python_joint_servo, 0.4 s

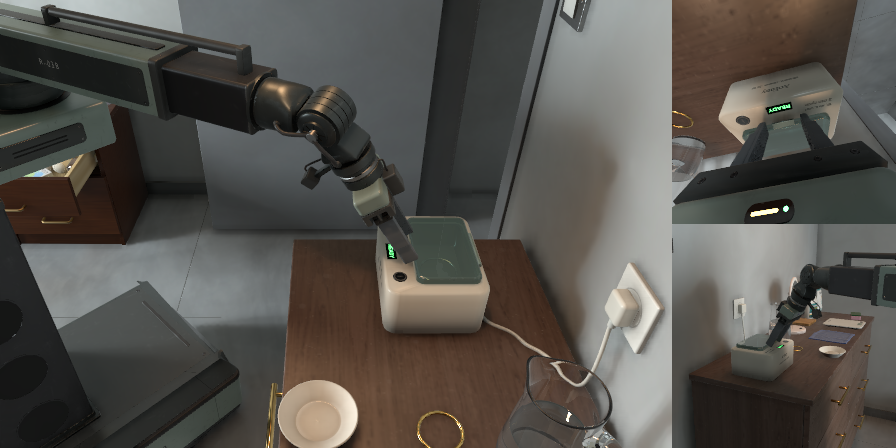R joints 73 131 15 -63 -31, 332 -714 916, 36 -36 -86, 71 70 0, 56. Torso joints 637. Camera -246 -1104 1477, 58 55 -61, 70 -72 1
arm.servo_j([1.273, 0.131, 0.269, -1.107, -0.545])
arm.gripper.move(0.056)
torso.move(0.637)

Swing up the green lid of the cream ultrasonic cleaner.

arm.gripper.move(0.031)
